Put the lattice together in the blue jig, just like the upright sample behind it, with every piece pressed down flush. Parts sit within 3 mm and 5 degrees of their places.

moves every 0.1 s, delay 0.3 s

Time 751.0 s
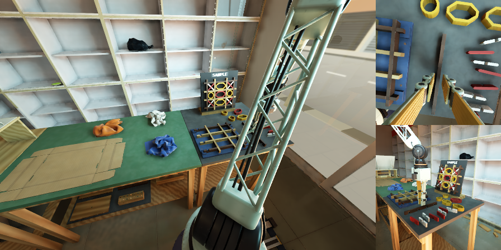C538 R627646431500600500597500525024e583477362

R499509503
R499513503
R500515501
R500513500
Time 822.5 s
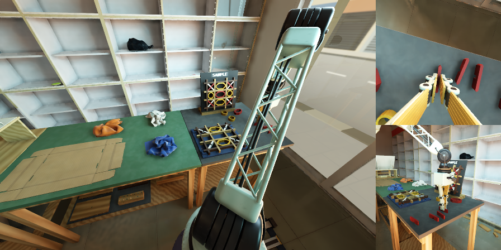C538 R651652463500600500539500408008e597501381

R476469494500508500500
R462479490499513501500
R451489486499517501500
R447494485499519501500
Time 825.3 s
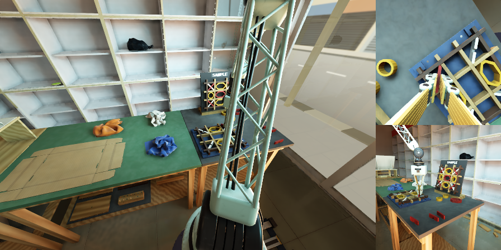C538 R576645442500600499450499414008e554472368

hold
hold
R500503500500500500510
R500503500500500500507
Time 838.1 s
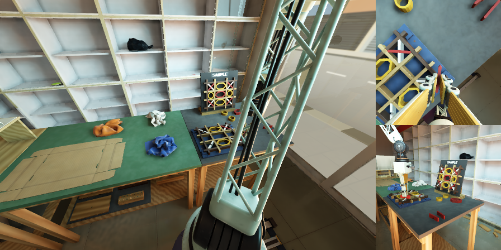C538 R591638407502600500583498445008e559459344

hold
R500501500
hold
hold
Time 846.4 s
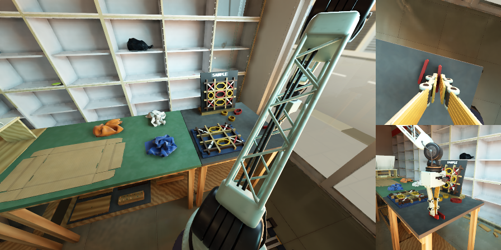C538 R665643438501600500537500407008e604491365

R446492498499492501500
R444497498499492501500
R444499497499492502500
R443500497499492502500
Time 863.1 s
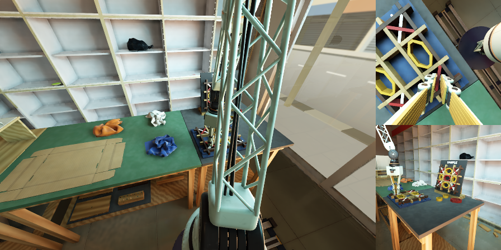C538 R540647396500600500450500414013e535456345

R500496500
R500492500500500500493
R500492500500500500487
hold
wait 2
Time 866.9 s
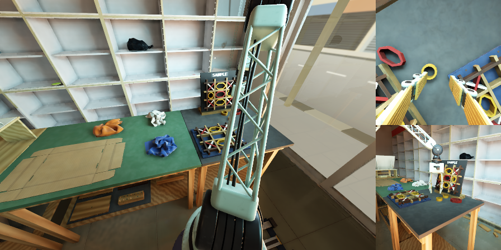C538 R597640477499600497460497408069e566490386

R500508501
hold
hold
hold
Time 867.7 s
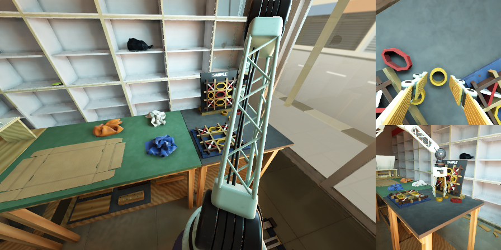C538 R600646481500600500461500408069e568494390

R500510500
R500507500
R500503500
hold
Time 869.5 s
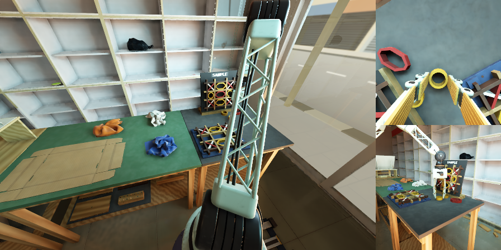C538 R599645480500600500461500408057e567493388

R485489454
R484495450498498501500
R483498449498498501500
R482500449
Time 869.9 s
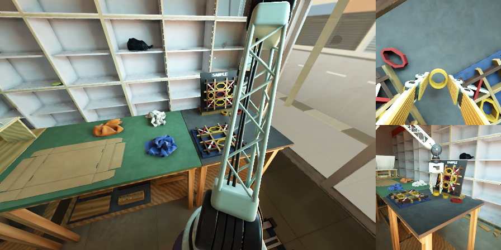C538 R595637467501600501463502407057e563481377

R482500449498499501500
R483501450497498501500
R484501452497498501500
R486504458
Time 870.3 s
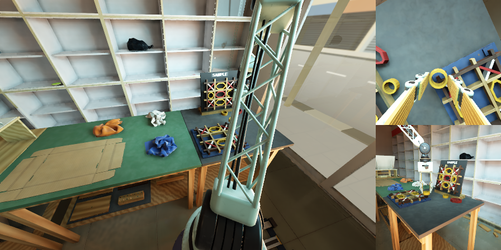C538 R588637448501600502464502407057e559470364

R488508465498499501500
R491511476
R496511488498499500500
R499508496
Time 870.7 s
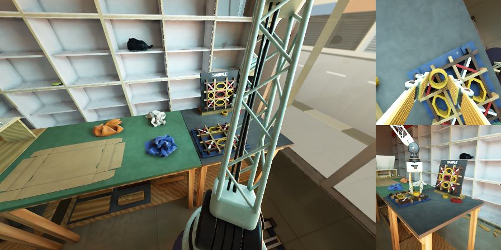C538 R582638429500600501467501406057e556464355

hold
hold
hold
hold
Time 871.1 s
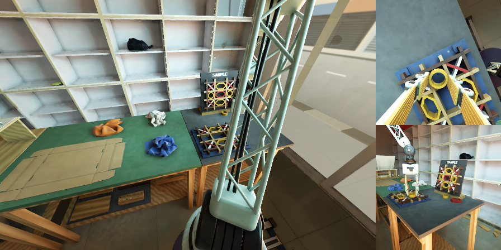C538 R581642424500600499468500405057e556464356

R499501501
R499503502500501500500
R499506501
R500508500
R500508500
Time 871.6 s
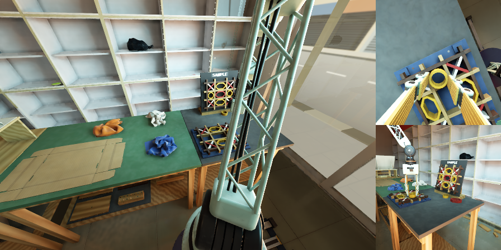C538 R580642425500600499467500406057e556465356

R500507500
R500506500
R500507500
hold
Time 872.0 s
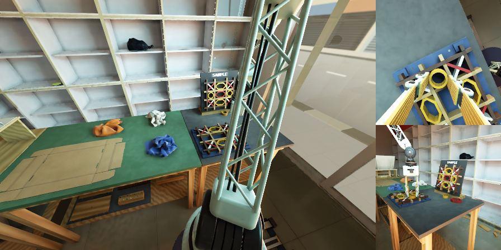C538 R580646425500600499467499406057e557466359

hold
hold
hold
R500501500500500500510
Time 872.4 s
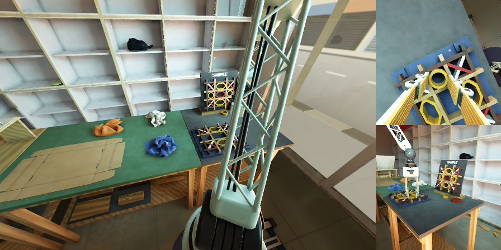C538 R580647425500600500467500406057e557467359

R500501500500500500508
hold
hold
R500500500
R500495500
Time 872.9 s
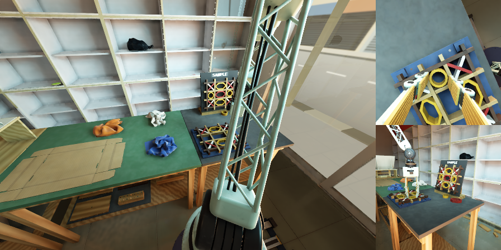C538 R580647425500600500467500406065e557467359

R500490500500500500479
R500491500
hold
hold
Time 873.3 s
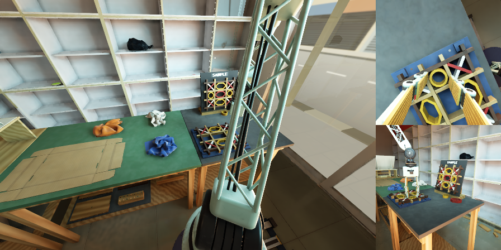C538 R580645425500600500467500406056e557466358

R500501500
R500504500
R500508500
R500509500
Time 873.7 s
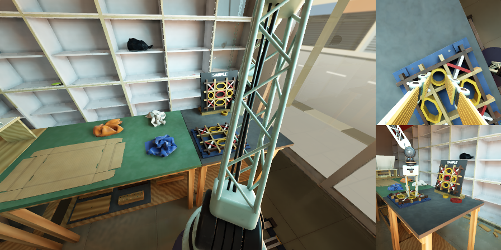C538 R580644425500600500467500406044e556466358

R500507500
hold
hold
R500497500
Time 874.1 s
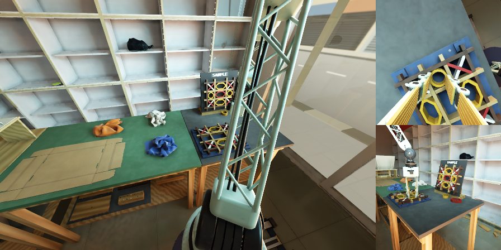C538 R580647425500600500467500406044e557467359

R500491502500498500500
R501486509500493500500
R502486516500488500521
R502491521500484500500
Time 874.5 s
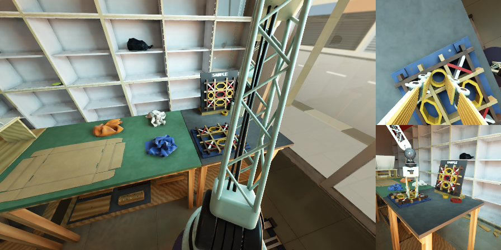C538 R580645425500600500468500405044e557466358

R503496524501482500500
R503499525501481500500
R503500526502480500500
R503500526502480500500
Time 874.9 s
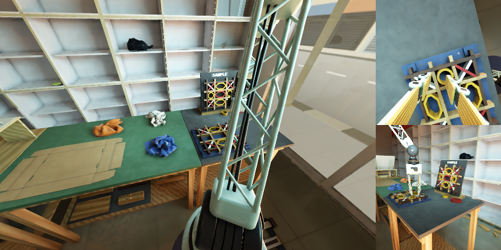C538 R581641434500600500492500400061e556467360

R503501525502481500500
R503501525502481500500
R502500525502481499500
R503500526502481499500
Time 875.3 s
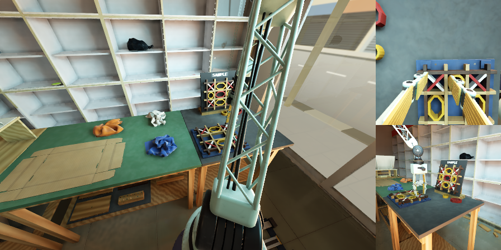C538 R582641444500600501517501401065e557471365

R503500525502481499500
R503501525502481500500
R502500525503481500500
R503500526503481499500
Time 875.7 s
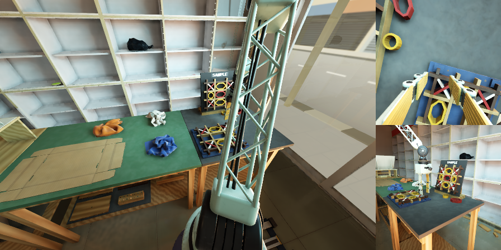C538 R584641454500600502543502410065e558475371

R503501525503481499500
R503500526502481499500
R503500525502481499500
R503500526502481499500
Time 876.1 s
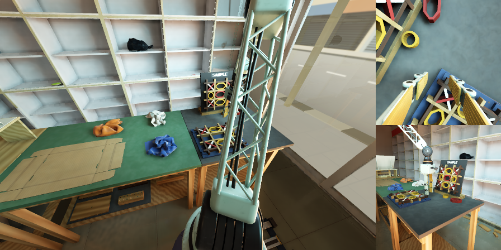C538 R585641465499600504567504426065e559479376

R503500525503481499500
R503500525503481499500
R503501525503481498500
R503500526502481498500
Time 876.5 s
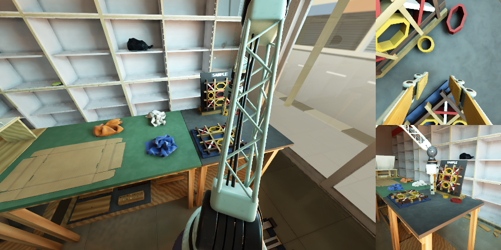C538 R586641476499600506587504450065e560484381

R503500525502481498500
R503501525502481499500
R502500525503481499500
R502501525503481498500
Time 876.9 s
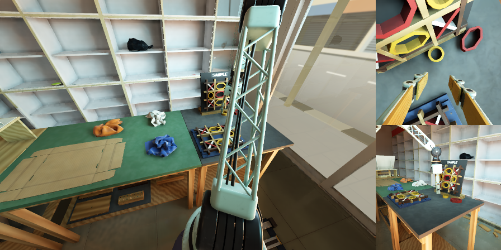C538 R587641487499600507597502476065e560489387

R502503524503482498500
R503505521502484498500
R503509517502487499500
R501511511502492499500
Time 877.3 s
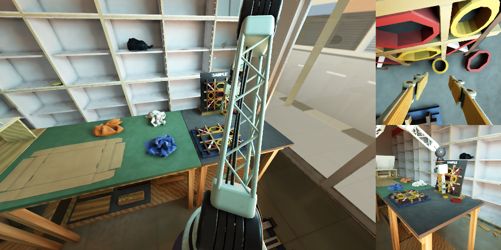C538 R588642497499600509600501503065e561495392

R501511505
R500507501
R500502500501500500500
hold
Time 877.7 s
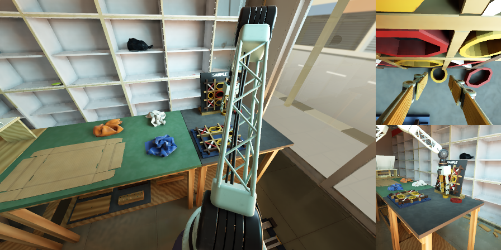C538 R589645501499600510599500513065e562499396

R500500500
hold
hold
R501504499
R501508499500499500500
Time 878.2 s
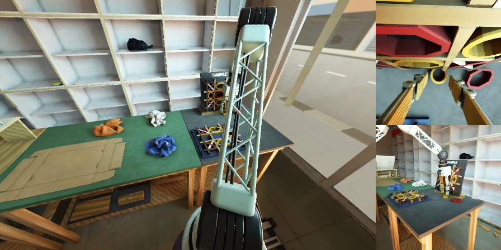C538 R589646501499599510599500513065e562499396

R501512499
R500512500
R500511500
R500508500
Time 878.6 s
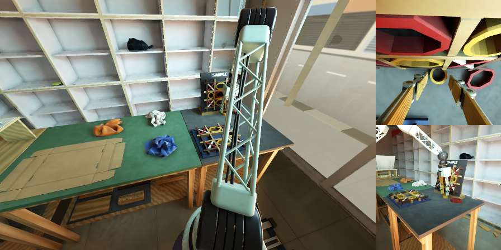C538 R589649500499599510599500514065e563500397

R500504500
hold
R499500500500500500484
hold
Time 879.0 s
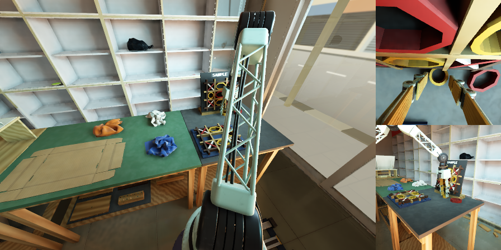C538 R589652501499599510599500514065e563502398

R500500500
hold
hold
hold
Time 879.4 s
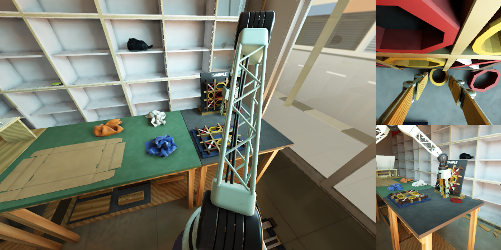C538 R589652501499599510599500514057e563502398

R500500499
R501497496500500500490
R502494491
R503491487
R504490485
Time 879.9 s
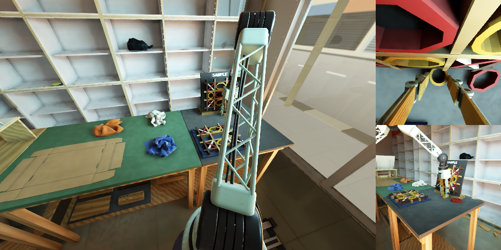C538 R589652499499599510599500514057e563501397

R504485487
R502480487
R494474482
R486473475
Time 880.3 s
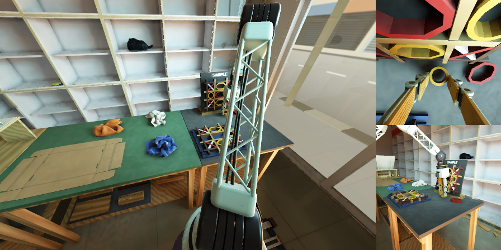C538 R590648494499599511599499514057e563496392

R477480465499501500500
R471489457
R468496452498502500500
R467498451
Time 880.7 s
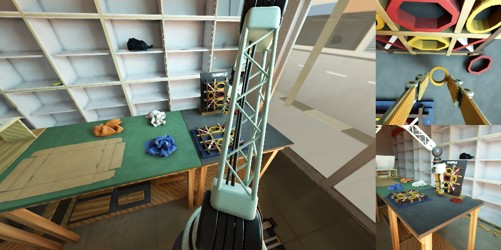C538 R585638484499599512599499514057e559485383

R467500451498501501500
R467501451497501501500
R468500451
R468500451497501501500
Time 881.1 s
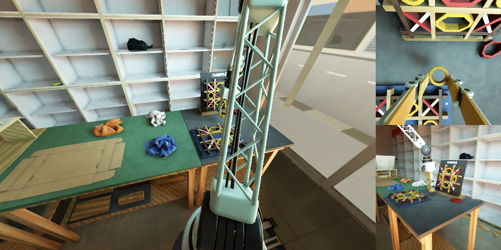C538 R570637462500599513599498511057e551473370

R467499451498501502500
R467500451498502502500
R468500451
R468501451497501501500
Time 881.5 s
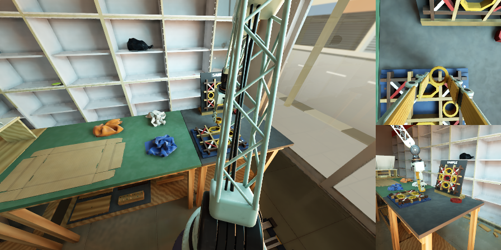C538 R559637444500599513600498510057e544464358

R469500452498501501500
R469502455498501501500
R473505460
R478509468497501502500
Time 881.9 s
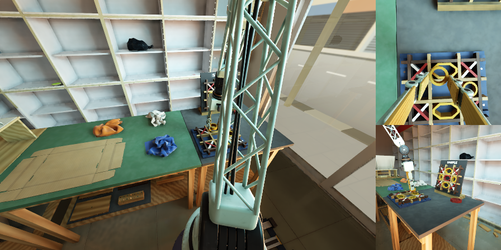C538 R544637422501599513600498507057e537457346

R487511480
R494511491
R499508498
hold
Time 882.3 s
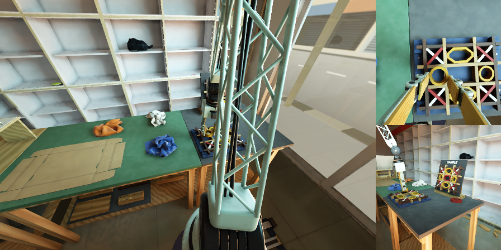C538 R536640410500599511600499506057e532454341

hold
hold
R500501501500499499500
R499503501500498500500
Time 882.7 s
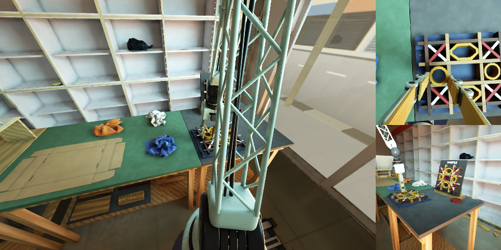C538 R536642410499599510600500506057e533455343

R499506501
R500507500
R500506500
R500504500
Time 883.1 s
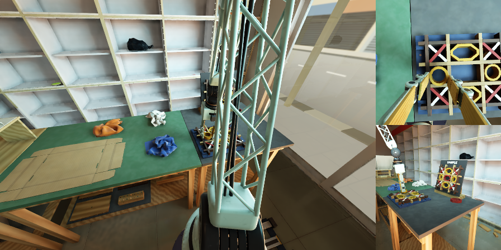C538 R536643410499599510600500508057e533456345

R500505500
R500506500
R500505500
hold
